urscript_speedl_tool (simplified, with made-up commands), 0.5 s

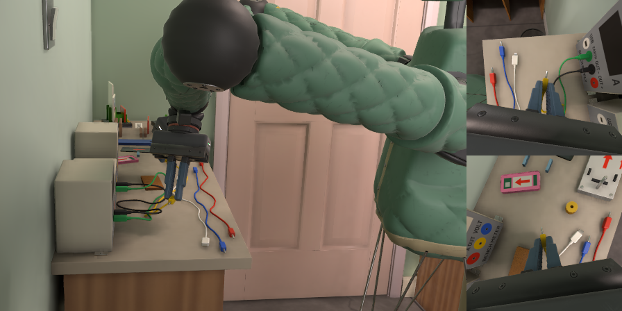R -154 397 1443, -34 86 37, 74 -1 67, 9. L -99 375 1090, -8 86 -50, -98 1 18, 9. Camera 448, 1 26 97, 100 -5 0

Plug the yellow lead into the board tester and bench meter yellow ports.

right: speedl(in_tool([0.002, -0.056, -0.007, 0.40, -0.01, -0.68]), a=5)
right: rq_move(254)
left: speedl(in_tool([-0.101, 0.093, -0.063, -0.48, 0.00, 0.85]), a=5)
left: rq_move(255)
